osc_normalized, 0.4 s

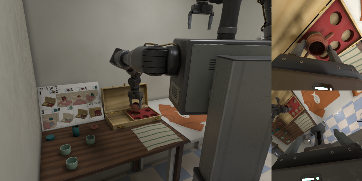R 453 -66 672, 0 0 -100, 0 -100 0, 110. L 639 286 95, 11 -8 -99, -57 -82 0, 73. Base. Camera -597 385 619, 95 -7 -31, -7 -100 2

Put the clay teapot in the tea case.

[0.000, 0.000, 0.000, 0.000, 0.000, 0.000, -1.00, 0.014, 0.005, -0.195, 0.000, 0.000, 0.000, -0.15, 0.000, 0.000, 0.000]
